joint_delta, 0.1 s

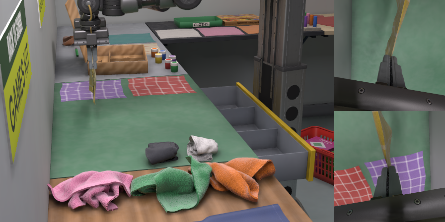R joints 43 -11 -15 59 11 -104 -69, 639 -98 1000, -1 0 -100, 97 -23 -1, 2. L joints 54 -12 -9 37 0 -92 -87, 687 94 1000, 0 1 -100, -98 22 0, 2. Torso joints 932. Base. Camera 1101 1709 1437, -36 -87 -34, -92 39 -1

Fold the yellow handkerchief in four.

R500500500500500499500498 L500500500501500499500498 B500500500
